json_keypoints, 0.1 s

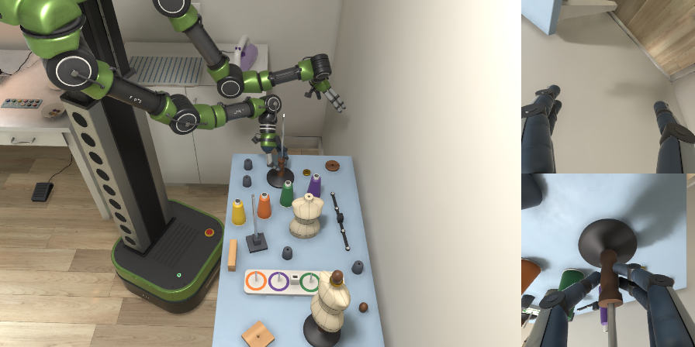R 492 200 855, 42 -3 -91, 5 100 0, 16, tips 0 -17 144, 12 15 146, -12 17 146. L 545 576 917, 40 24 -88, -83 51 -24, 126, tips 0 75 145, 12 -74 147, -12 -74 147. Base. Camera 911 -794 1977, -31 60 -74, 89 45 0
{"right": {"points": [441.7, 203.3, 963.8, 490.9, 182.5, 854.9, 492.7, 218.1, 854.7], "thumb": [0.0, -16.7, 144.0], "index": [11.5, 15.0, 145.5], "middle": [-11.5, 16.9, 145.9]}, "left": {"points": [496.8, 548.0, 1022.8, 484.9, 613.4, 899.1, 605.8, 539.4, 934.7], "thumb": [0.0, 75.2, 145.4], "index": [11.5, -74.1, 146.5], "middle": [-11.5, -74.1, 146.5]}, "base": [0.0, 0.0, 0.000]}

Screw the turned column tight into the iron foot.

{"right": {"points": [444.7, 186.9, 964.7, 498.4, 181.0, 855.9, 489.0, 217.3, 855.7], "thumb": [0.0, -18.3, 144.1], "index": [11.5, 16.6, 145.5], "middle": [-11.5, 18.4, 145.9]}, "left": {"points": [496.7, 547.7, 1022.9, 484.9, 613.2, 899.1, 605.8, 539.2, 934.7]}, "base": [-0.1, -0.3, 0.000]}
